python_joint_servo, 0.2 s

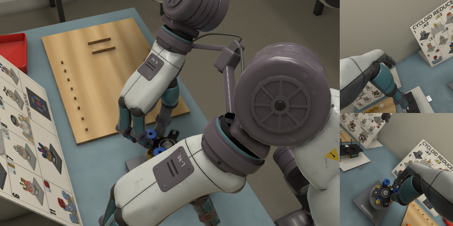R joints 134 38 -90 126 63 -79 73, 649 13 931, -1 -1 -100, 95 30 -1, 14, tips 24 39 153, 33 74 155, 9 73 155. L joints 111 57 -48 115 65 -96 47, 734 276 1047, 0 0 -100, -100 0 0, 119, tips 22 14 152, 30 -130 154, 6 -130 154. Torso joints 288. Camera 824 529 1538, -27 -65 -72, -93 37 1
right.servo_j([2.331, 0.665, -1.575, 2.193, 1.096, -1.379, 1.279])
right.gripper.move(0.014)
right.move_thumb(0.024, 0.039, 0.153)
right.move_index(0.033, 0.074, 0.155)
right.move_middle(0.009, 0.073, 0.155)
left.servo_j([1.938, 0.988, -0.842, 2.006, 1.131, -1.684, 0.817])
left.gripper.move(0.119)
left.move_thumb(0.022, 0.014, 0.152)
left.move_index(0.030, -0.130, 0.154)
left.move_middle(0.006, -0.130, 0.154)
torso.move(0.288)

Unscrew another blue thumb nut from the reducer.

right.servo_j([2.303, 0.734, -1.563, 2.155, 1.227, -1.141, 0.840])
right.gripper.move(0.000)
right.move_thumb(0.022, 0.061, 0.147)
right.move_index(0.032, 0.064, 0.151)
right.move_middle(0.008, 0.065, 0.151)
left.servo_j([1.931, 0.992, -0.844, 2.008, 1.128, -1.678, 0.817])
torso.move(0.292)
